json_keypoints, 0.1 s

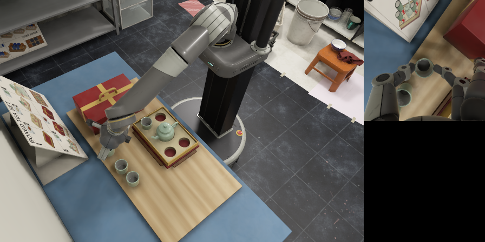R 712 133 888, 15 -27 -95, -81 -59 4, 43, tips 0 -34 176, 30 118 162, 0 32 177, -30 119 162. Camera 890 738 1909, -40 -43 -81, -80 59 8
{"arm": {"points": [693.9, 165.9, 1001.8, 737.7, 151.6, 886.6, 686.9, 114.6, 889.0], "thumb": [0.0, -34.4, 175.5], "index": [30.3, 118.2, 162.2], "middle": [0.0, 31.9, 177.4], "ring": [-30.3, 118.8, 162.0]}}

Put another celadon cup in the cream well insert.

{"arm": {"points": [692.0, 166.1, 1011.4, 729.8, 147.4, 896.5, 691.0, 119.1, 898.4], "thumb": [0.0, -18.6, 171.6], "index": [30.3, 110.7, 168.0], "middle": [0.0, 8.0, 170.5], "ring": [-30.3, 110.7, 168.0]}}
